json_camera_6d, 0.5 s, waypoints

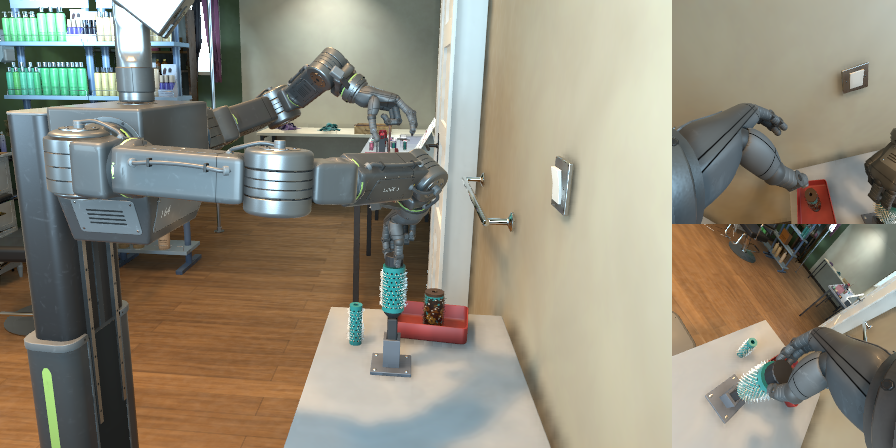R 111 64 1114, -1 97 25, -18 -25 95, 30, tips 12 18 105, 20 60 106, 5 60 106, -8 33 55, -18 33 50. L 122 -191 1215, 26 95 -15, -97 26 -5, 64, tips 13 -1 104, 19 -78 105, 6 -78 105, -8 -34 55, -18 -33 50. Base. Camera 573, 1 -97 -25
{"right": {"position": [0.111, 0.064, 1.114], "rotation": [-0.983, 0.035, -0.179, -0.182, -0.249, 0.951], "gripper": 0.030, "thumb": [0.012, 0.018, 0.105], "index": [0.020, 0.060, 0.106], "middle": [0.005, 0.060, 0.106], "ring": [-0.008, 0.033, 0.055], "little": [-0.018, 0.033, 0.050]}, "left": {"position": [0.122, -0.191, 1.215], "rotation": [0.011, -0.158, -0.987, -0.965, 0.257, -0.052], "gripper": 0.064, "thumb": [0.013, -0.001, 0.104], "index": [0.019, -0.078, 0.105], "middle": [0.006, -0.078, 0.105], "ring": [-0.008, -0.034, 0.055], "little": [-0.018, -0.033, 0.050]}, "base": [0.000, 0.000, 0.000]}

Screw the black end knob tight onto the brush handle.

{"right": {"position": [0.110, 0.064, 1.114], "rotation": [-0.809, -0.152, 0.568, 0.588, -0.198, 0.784], "gripper": 0.010, "thumb": [0.014, 0.039, 0.098], "index": [0.019, 0.049, 0.103], "middle": [0.005, 0.051, 0.102], "ring": [-0.008, 0.033, 0.053], "little": [-0.018, 0.033, 0.048]}, "left": {"position": [0.121, -0.191, 1.214], "rotation": [0.013, -0.156, -0.988, -0.967, 0.251, -0.053], "gripper": 0.064, "thumb": [0.013, -0.001, 0.104], "index": [0.020, -0.078, 0.105], "middle": [0.006, -0.078, 0.105], "ring": [-0.008, -0.034, 0.055], "little": [-0.017, -0.033, 0.050]}, "base": [0.000, 0.000, 0.000]}
